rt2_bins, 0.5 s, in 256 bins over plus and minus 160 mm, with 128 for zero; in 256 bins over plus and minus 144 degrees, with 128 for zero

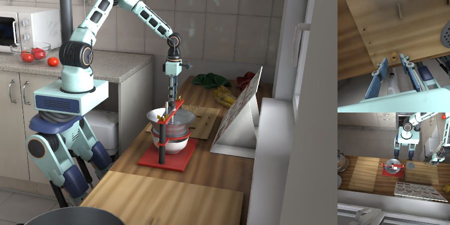R 365 334 74, 0 1 -100, 0 -100 -1, 42. Base. Camera 794 -1444 663, -23 91 -34, 97 26 3

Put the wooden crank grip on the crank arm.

0 128 128 108 128 128 128 177 128 128 128
